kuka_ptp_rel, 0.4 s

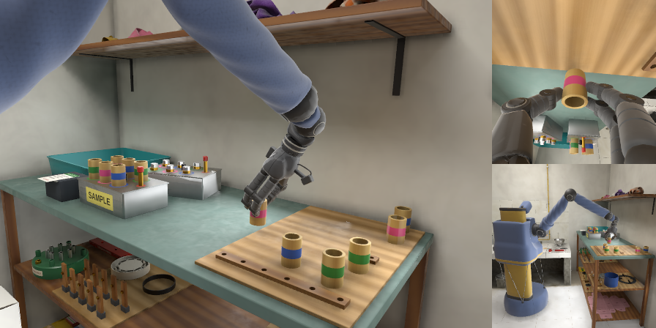R joints 21 140 -81 88 6 62 -9, 234 -1005 92, 46 19 -87, -39 92 -1, 35, tips 0 -30 176, 15 29 178, -15 27 178. Torso joints 390. Base. Camera -522 -525 372, 85 -49 -19, -50 -87 2

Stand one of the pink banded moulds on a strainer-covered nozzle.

PTP_REL {A1 -4.90, A2 -1.44, A3 9.25, A4 -0.90, A5 -1.00, A6 -1.69, A7 5.92}
GRIP(20.4)
